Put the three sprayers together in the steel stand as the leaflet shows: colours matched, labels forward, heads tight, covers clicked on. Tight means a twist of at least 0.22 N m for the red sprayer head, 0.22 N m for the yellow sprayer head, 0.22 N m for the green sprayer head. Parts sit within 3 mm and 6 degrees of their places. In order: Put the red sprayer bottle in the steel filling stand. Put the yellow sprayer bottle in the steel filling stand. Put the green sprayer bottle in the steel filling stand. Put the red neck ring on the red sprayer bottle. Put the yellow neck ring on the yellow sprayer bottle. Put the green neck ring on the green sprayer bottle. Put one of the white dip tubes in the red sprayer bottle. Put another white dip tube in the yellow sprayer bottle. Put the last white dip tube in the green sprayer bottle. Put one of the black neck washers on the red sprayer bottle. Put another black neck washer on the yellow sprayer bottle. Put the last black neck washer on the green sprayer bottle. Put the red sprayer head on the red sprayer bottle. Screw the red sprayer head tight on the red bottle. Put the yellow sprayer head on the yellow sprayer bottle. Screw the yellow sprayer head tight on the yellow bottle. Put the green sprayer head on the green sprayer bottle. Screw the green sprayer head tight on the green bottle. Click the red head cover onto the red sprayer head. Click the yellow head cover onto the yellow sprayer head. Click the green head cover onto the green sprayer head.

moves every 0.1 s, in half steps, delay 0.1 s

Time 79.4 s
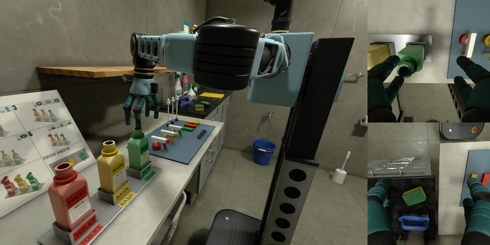C520 R561531538500600500456500410112t519434631i519566631m481566631r481434631e635493548 L468545389492600503540501591080t519547631i519451631m481452631r481549631e516498324

L535466628512500523500t500488500i500511500m500512500r500489500
L535466628512500523500t500488500i500511500m500512500r500489500
L535466628512500523500t500488500i500512500m500512500r500488500
L533466627511500522500t500488500i500512500m500512500r500488500
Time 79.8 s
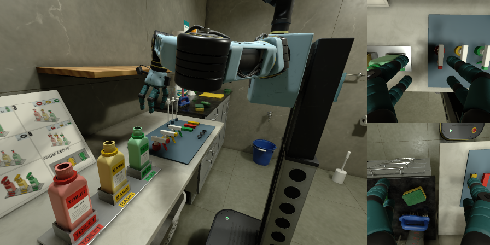C520 R561531539500600500456500410112t519434631i519566631m481566631r481434631e635493548 L473540410480598508540501592053t519532631i519463631m481466631r481537631e508500332

L533466627511502522500t500493500i500512500m500512500r500488500
L536466627511502522500t500495500i500511500m500505500r500489500
L536466627512502523500t500497500i500506500m500505500r500494500
L536466627512500523500t500497499i500504499m500504499r500496499
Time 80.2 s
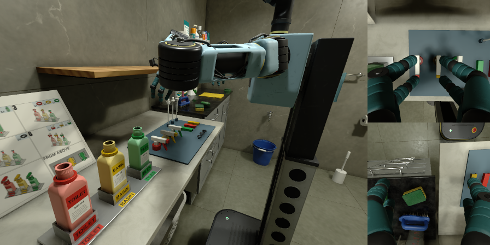C520 R561531539500600500456500410112t519434631i519566631m481566631r481434631e635493548 L478534431468594513540501591030t519523631i519477631m481477631r481524631e498502347

L533466627512500523500t500490497i500513495m500515495r500487495
L533466627512500523500t500497499i500506498m500505498r500493498
L533466627512500523500t500493498i500512496m500511496r500487496
L533466627512500523500t500505502i500495502m500494502r500505502
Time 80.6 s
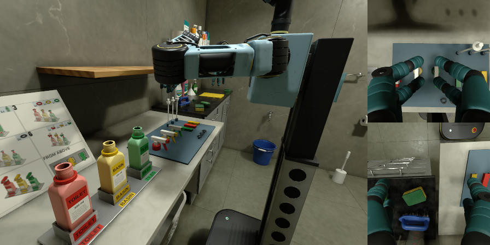C520 R561531539500600500456500410112t519434631i519566631m481566631r481434631e635493548 L483529452456588519540501592015t519516629i519485629m481486629r481515629e492501367

L533466627512502523500
L534472624512502523500i500492503m500492503
L530500609511502522500
L526536590509500519500
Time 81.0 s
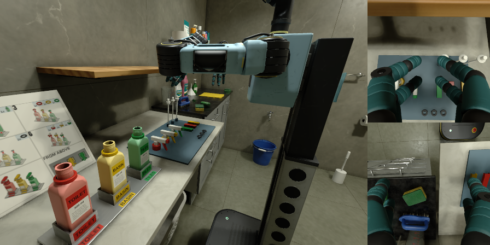C520 R561531539500600500456500410112t519434631i519566631m481566631r481434631e635493548 L488524473446581523540501592024t519520631i519481631m481481631r481519631e492498388

L517578557
L507606527
L502608506
L499594496503502500500
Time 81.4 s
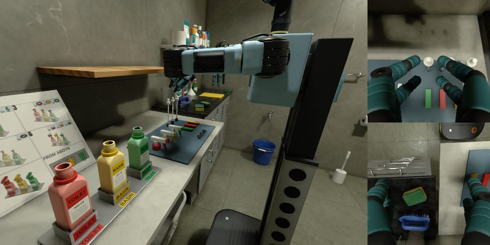C520 R561531539500600500456500410112t519434631i519566631m481566631r481434631e635493548 L490535484440576525540501592025t519521631i519480631m481480631r481520631e495501399

L499562496
hold
hold
hold
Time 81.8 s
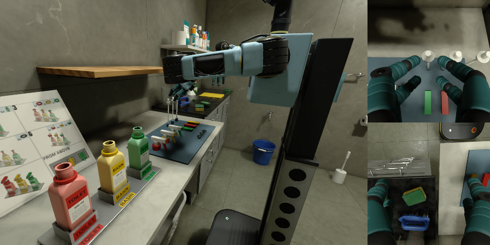C520 R561531539500600500456500410112t519434631i519566631m481566631r481434631e635493548 L490545483440576526540500591025t519521631i519480631m481480631r481520631e495506398

hold
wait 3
L501498494
hold
hold
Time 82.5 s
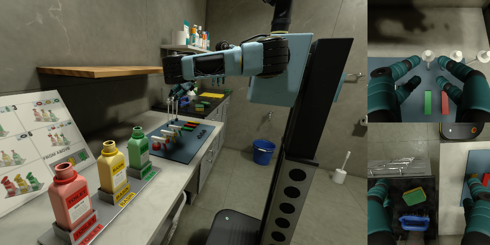C520 R561531539500600500456500410112t519434631i519566631m481566631r481434631e635493548 L490546483441576526541500591025t519521631i519480631m481480631r481520631e495506397

hold
hold
L488518504
L474536509
L470548510
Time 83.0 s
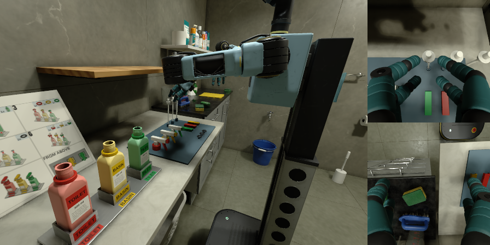C520 R561531539500600500456500410112t519434631i519566631m481566631r481434631e635493548 L489547484441576526541500591025t519521631i519480631m481480631r481520631e495506397

L476546508
L485532503
hold
hold
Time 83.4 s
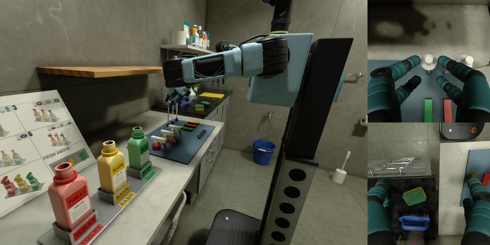C520 R561531539500600500456500410112t519434631i519566631m481566631r481434631e635493548 L485554485441576526541500591025t519521631i519480631m481480631r481520631e496509397

hold
hold
Lt500495500i500505500m500505500r500496500
hold
Lt500495500i500505500r500496500
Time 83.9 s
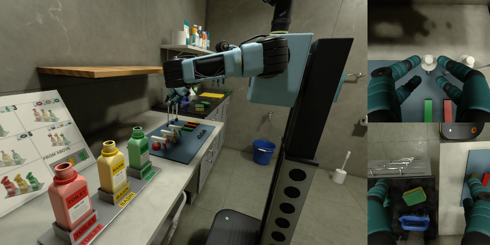C520 R561531539500600500456500410112t519434631i519566631m481566631r481434631e635493548 L485554485441576526541500591021t519519631i519481631m481481631r481519631e496509397

Lt500495500i500505500m500505500r500496500
Lt500495500i500505500m500505500r500496500
Lt500495500i500505500m500505500r500496500
Lt500495500i500505500m500505500r500496500
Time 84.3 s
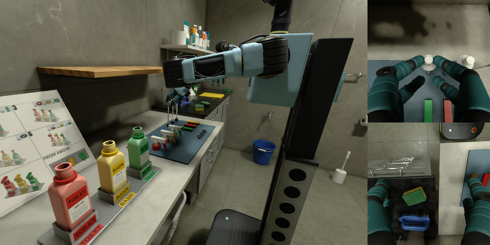C520 R561531539500600500456500410112t519434631i519566631m481566631r481434631e635493548 L485554485441576526541500591010t519513631i519487631m481487631r481514631e496509397

Lt500500499i500500499m500505500r500496500
Li500500499m500505500r500496500
Lt500501499m500505500r500496500
Lm500504500r500496500
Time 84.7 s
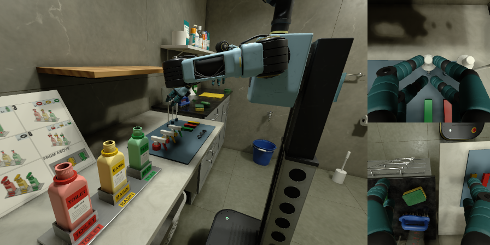C520 R561531539500600500456500410112t519434631i519566631m481566631r481434631e635493548 L485554485441576526541500591011t519513631i519486631m481493631r481510631e496509397

Lr500496500
Li500501500r500499500
Lt500495498i500508497m500508496r500493496
Lt500490496i500516494m500515492r500486493
Lt500488495i500519491m500519489r500482490
L500494497
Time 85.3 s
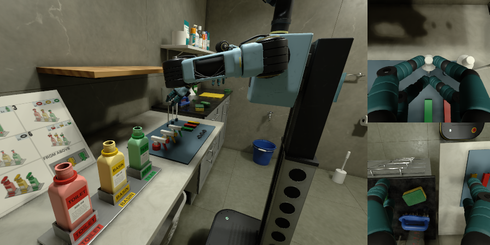C520 R561531539500600500456500410112t519434631i519566631m481566631r481434631e635493548 L485554485441576526541500591008t519512630i519488631m481495631r481507630e496509397

L502472496t500488495i500518491
L501442494
L501408484
L498390470
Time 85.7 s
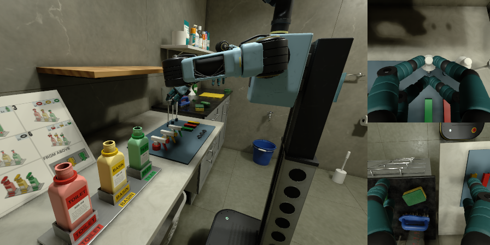C520 R561531539500600500456500410112t519434631i519566631m481566631r481434631e635493548 L485551485441576526541500591008t519512630i519488631m481496630r481507630e495508397

L493400433
L490422398
L485442372
L484452360
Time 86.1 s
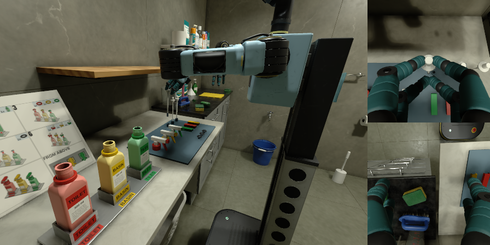C520 R561531539500600500456500410112t519434631i519566631m481566631r481434631e635493548 L484535477441576527541500591008t519512630i519488631m481496630r481507630e492501390

L483456359
L485458357
L485458357
L483458359
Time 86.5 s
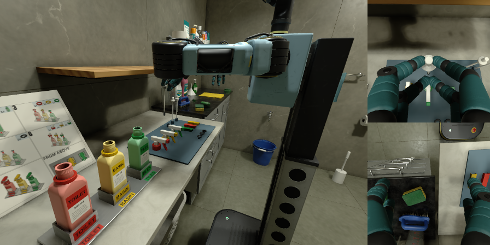C520 R561531539500600500456500410112t519434631i519566631m481566631r481434631e635493548 L481527455441576527541499591008t519512630i519488631m481496630r481507630e492499368

L474458360
L464458363
L455458367
L452458367
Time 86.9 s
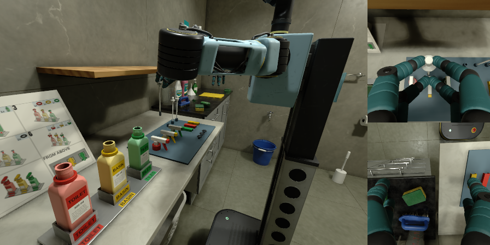C520 R561531539500600500456500410112t519434631i519566631m481566631r481434631e635493548 L477521433441576527541499591008t519512630i519488631m481496630r481507630e499496344

L456458366
L467458363
L477460361
L490464358
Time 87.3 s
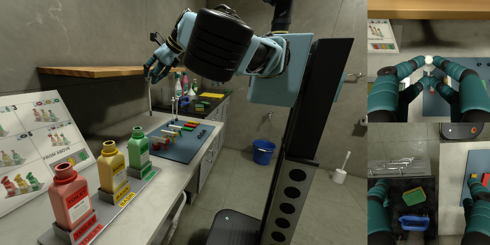C520 R561531539500600500456500410112t519434631i519566631m481566631r481434631e635493548 L470514411441576527541500591007t519512630i519488631m481496630r481507630e516494324

L502470357
L506478356e647496444
L495486358e632506460
L479494359
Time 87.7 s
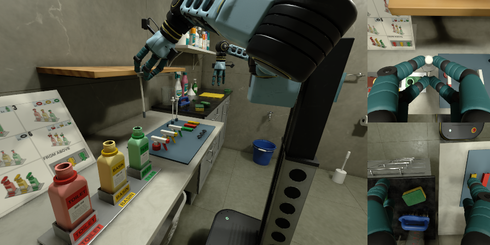C520 R561531538500600500456500410112t519434631i519566631m481566631r481434631e635493548 L469509388441576527541500591007t519512630i519488630m481496630r481507630e539491312

L461498362
L452500364
L450500363
L448502362e520510497
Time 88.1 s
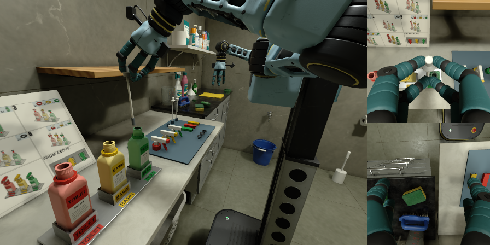C520 R561531538500600500456500410112t519434631i519566631m481566631r481434631e635493548 L464508366441576527541499591007t519512630i519489630m481496630r481507630e554493309

L450500363
L450500363
L448500365
L449500369
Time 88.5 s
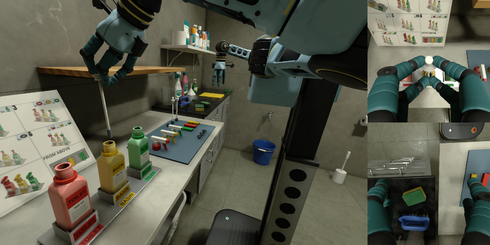C520 R561531538500600500456500410112t519434631i519566631m481566631r481434631e635493548 L455508344441576528541499591007t519512630i519489630m481496630r481507630e556494308

L455500384
L464500407
L478500439
hold
